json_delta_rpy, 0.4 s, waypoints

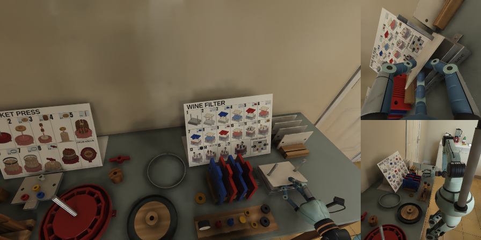R 289 -285 912, 99 2 -16, -16 -1 -99, 19, tips 0 -19 146, 15 8 146, -14 8 146. Base. Head -9 44. Camera 52 197 1561, 71 -11 -69, -15 -99 0

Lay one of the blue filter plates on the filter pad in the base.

{"arm": {"position": {"x": -5.0, "y": 0.3, "z": 0.5}, "thumb": {"thumb_x": 0.0, "thumb_y": 0.7, "thumb_z": 0.4}, "index": {"index_x": 0.5, "index_y": 0.5, "index_z": 0.1}, "middle": {"middle_x": -0.5, "middle_y": 0.5, "middle_z": 0.8}}}
